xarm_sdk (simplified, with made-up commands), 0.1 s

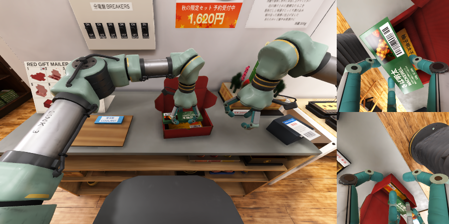R 423 -275 174, 4 1 -100, -44 90 -1, 46, tips 0 -31 133, 27 16 133, -27 16 133. L 485 -67 121, -1 1 -100, 100 10 -1, 62, tips 0 48 146, 28 -21 145, -28 -21 145. Base. Head 0 42. Camera 109 -2 498, 74 0 -67, 0 -100 0
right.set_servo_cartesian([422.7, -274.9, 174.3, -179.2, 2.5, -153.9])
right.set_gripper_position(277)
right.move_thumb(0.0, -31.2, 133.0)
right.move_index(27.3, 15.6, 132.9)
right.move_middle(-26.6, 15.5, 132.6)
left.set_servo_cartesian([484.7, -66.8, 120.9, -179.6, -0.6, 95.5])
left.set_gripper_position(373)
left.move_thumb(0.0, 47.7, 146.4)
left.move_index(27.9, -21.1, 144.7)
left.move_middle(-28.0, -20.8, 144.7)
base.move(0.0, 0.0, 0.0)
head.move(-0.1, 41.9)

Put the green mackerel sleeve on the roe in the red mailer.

right.set_servo_cartesian([422.8, -275.1, 174.2, -179.1, 2.4, -153.9])
right.set_gripper_position(279)
right.move_thumb(0.0, -31.3, 133.0)
right.move_index(27.6, 15.8, 132.3)
right.move_middle(-26.5, 15.9, 132.7)
left.set_servo_cartesian([519.1, -93.5, 96.5, -180.1, -0.3, 95.5])
left.set_gripper_position(284)
left.move_thumb(0.0, 30.7, 143.4)
left.move_index(20.9, -9.1, 141.7)
left.move_middle(-22.0, -9.8, 141.7)
base.move(0.0, 0.2, 0.0)
